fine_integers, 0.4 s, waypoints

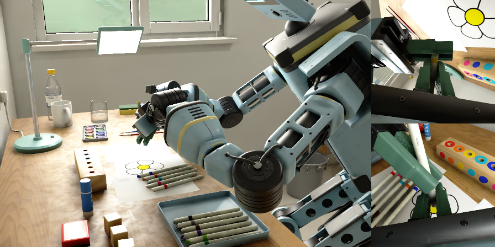R 592 107 84, 26 82 -51, 97 -21 14, 10. L 589 109 121, 47 -70 -53, 57 70 -42, 11. Base. Camera 363 1164 461, 9 -95 -29, -100 -9 -1
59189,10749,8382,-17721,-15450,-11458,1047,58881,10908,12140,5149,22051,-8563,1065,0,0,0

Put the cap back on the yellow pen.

59199,10662,8185,-17721,-15451,-11456,0,58892,10797,11928,5138,22044,-8570,2445,7,2,0
